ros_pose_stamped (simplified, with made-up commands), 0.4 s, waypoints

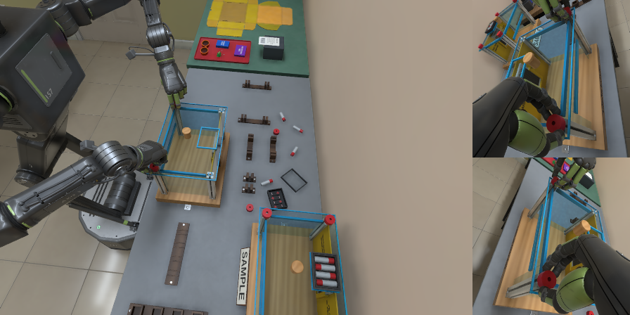R 421 -183 212, 0 -1 -100, 28 96 -1, 19, tips 15 31 124, 24 65 125, 6 65 125, -10 40 59, -21 40 54. L 422 97 213, 0 1 -100, -49 87 1, 19, tips 15 -29 124, 24 -63 125, 6 -64 125, -10 -40 59, -21 -40 54. Base. Camera 701 -570 892, -3 55 -83, 100 9 3
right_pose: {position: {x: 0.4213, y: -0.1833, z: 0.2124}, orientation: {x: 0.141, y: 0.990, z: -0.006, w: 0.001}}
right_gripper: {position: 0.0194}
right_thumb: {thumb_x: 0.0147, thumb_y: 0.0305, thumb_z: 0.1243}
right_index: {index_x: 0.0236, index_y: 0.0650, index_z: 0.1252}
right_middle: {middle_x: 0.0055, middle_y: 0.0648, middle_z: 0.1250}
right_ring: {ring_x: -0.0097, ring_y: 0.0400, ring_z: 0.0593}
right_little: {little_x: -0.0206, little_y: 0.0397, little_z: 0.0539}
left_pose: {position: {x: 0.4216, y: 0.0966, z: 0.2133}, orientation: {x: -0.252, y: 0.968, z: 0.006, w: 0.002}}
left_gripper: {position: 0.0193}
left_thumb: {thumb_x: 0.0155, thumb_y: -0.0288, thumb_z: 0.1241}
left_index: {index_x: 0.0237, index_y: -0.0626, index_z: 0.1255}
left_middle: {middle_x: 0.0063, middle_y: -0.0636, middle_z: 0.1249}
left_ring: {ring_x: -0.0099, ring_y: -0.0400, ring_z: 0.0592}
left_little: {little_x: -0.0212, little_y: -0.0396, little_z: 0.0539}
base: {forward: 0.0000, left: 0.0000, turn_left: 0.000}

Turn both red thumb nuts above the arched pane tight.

right_pose: {position: {x: 0.4212, y: -0.1828, z: 0.2113}, orientation: {x: 0.454, y: 0.891, z: -0.007, w: -0.002}}
right_gripper: {position: 0.0046}
right_thumb: {thumb_x: 0.0172, thumb_y: 0.0508, thumb_z: 0.1174}
right_index: {index_x: 0.0221, index_y: 0.0551, index_z: 0.1222}
right_middle: {middle_x: 0.0055, middle_y: 0.0558, middle_z: 0.1210}
right_ring: {ring_x: -0.0097, ring_y: 0.0409, ring_z: 0.0571}
right_little: {little_x: -0.0210, little_y: 0.0407, little_z: 0.0518}
left_pose: {position: {x: 0.4218, y: 0.0970, z: 0.2127}, orientation: {x: 0.095, y: 0.995, z: 0.007, w: 0.004}}
left_gripper: {position: 0.0044}
left_thumb: {thumb_x: 0.0167, thumb_y: -0.0478, thumb_z: 0.1180}
left_index: {index_x: 0.0219, index_y: -0.0521, index_z: 0.1222}
left_middle: {middle_x: 0.0060, middle_y: -0.0555, middle_z: 0.1218}
left_ring: {ring_x: -0.0099, ring_y: -0.0414, ring_z: 0.0565}
left_little: {little_x: -0.0212, little_y: -0.0406, little_z: 0.0522}
